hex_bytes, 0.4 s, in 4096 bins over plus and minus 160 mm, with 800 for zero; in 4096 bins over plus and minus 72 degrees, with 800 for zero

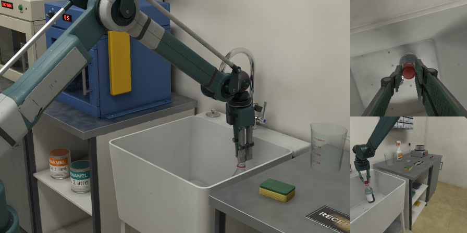R 261 855 1968, 9 99 7, 45 3 -89, 33. Camera 1128, 0 34 94, 100 0 0

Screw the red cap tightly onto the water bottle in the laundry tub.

7F47FF83C7E2765801DBE
